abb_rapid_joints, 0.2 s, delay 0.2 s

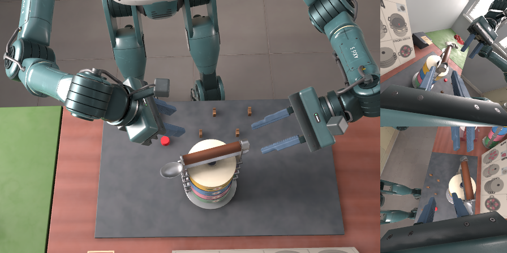R joints 79 13 -43 71 -92 102 -48, 532 -9 287, -6 57 -82, 97 21 8, 40. L joints 65 33 -32 66 -69 86 -37, 588 157 272, 8 -92 -39, -91 -23 35, 39. Torso joints 403. Base. Camera 841 1 1004, -38 3 -93, 15 99 -3
T_ROB_R: MoveAbsJ [79.3,13.0,-42.7,71.1,-92.0,101.8,-48.2], vmax, fine, tool0;
T_ROB_R: g_MoveTo 40.3;
T_ROB_L: MoveAbsJ [64.8,32.8,-31.6,65.8,-69.2,86.2,-36.5], vmax, fine, tool0;
T_ROB_L: g_MoveTo 39.1;
Set_torso [402.8];
Set_base [0.0,0.0,0.0];

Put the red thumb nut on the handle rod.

T_ROB_R: MoveAbsJ [74.8,17.9,-55.7,83.9,-97.5,101.5,-50.2], vmax, fine, tool0;
T_ROB_L: MoveAbsJ [59.6,32.6,-28.7,65.5,-63.0,82.6,-26.2], vmax, fine, tool0;
Set_base [0.1,0.1,0.0];
